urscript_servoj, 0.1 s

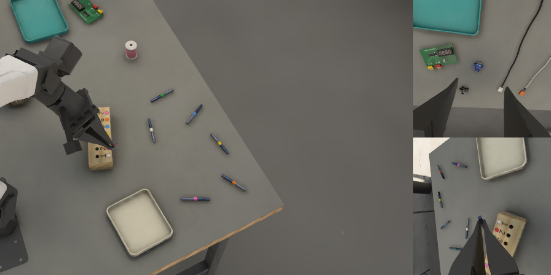R joints 41 -11 134 46 126 -58, 315 -252 93, 51 -33 -79, -86 -18 -48, 6. L joints 1 26 73 82 91 -2, 398 298 121, -2 2 -100, 5 100 2, 75. Camera 208 -768 1068, 27 41 -87, 91 -40 9
servoj([0.7107, -0.1987, 2.3342, 0.7954, 2.1962, -1.0188]) # right
rq_move(236) # right
servoj([0.0187, 0.4502, 1.2732, 1.4350, 1.5863, -0.0276]) # left
rq_move(0) # left

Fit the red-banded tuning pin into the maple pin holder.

servoj([0.7788, -0.2137, 2.3645, 0.8155, 2.2452, -1.0860]) # right
rq_move(255) # right
